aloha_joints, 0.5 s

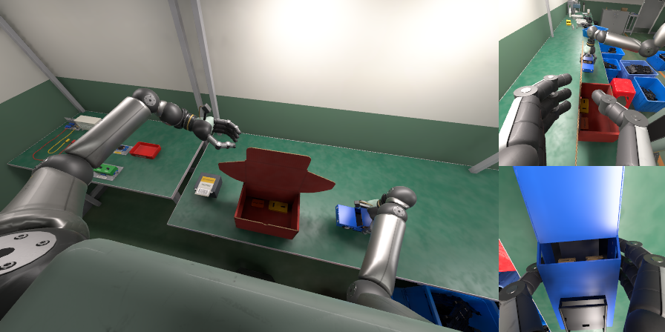R joints 12 5 24 85 7 -96 -29, 507 -436 831, 4 0 -100, 100 -4 4, 90, tips 0 -56 145, 23 51 147, 0 52 147, -23 52 147. L joints 49 53 -41 87 -70 39 121, 558 170 1155, 1 -94 -34, -100 0 -1, 29, tips 0 24 145, 23 -23 147, 0 -23 146, -23 -23 146. Torso joints 861. Base. Head 12 52. Camera 129 16 1581, 60 13 -79, 21 -98 0
[0.863, 0.933, -0.711, 1.515, -1.228, 0.687, 2.113, 0.23, 0.000, 0.024, 0.145, 0.023, -0.023, 0.147, 0.000, -0.023, 0.146, -0.023, -0.023, 0.146, 0.212, 0.091, 0.414, 1.482, 0.119, -1.673, -0.502, 0.72, 0.000, -0.056, 0.145, 0.023, 0.051, 0.147, 0.000, 0.052, 0.147, -0.023, 0.052, 0.147, 0.861, 0.000, 0.000, 0.000, 0.214, 0.908]

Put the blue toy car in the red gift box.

[0.863, 0.932, -0.712, 1.514, -1.228, 0.687, 2.113, 0.24, 0.000, 0.025, 0.145, 0.023, -0.023, 0.146, 0.000, -0.023, 0.146, -0.023, -0.023, 0.146, 0.080, 0.028, 0.236, 1.866, 0.157, -1.841, -0.363, 0.60, 0.000, -0.032, 0.144, 0.023, 0.036, 0.147, 0.000, 0.038, 0.147, -0.023, 0.038, 0.147, 0.861, 0.000, 0.000, 0.000, 0.214, 0.907]
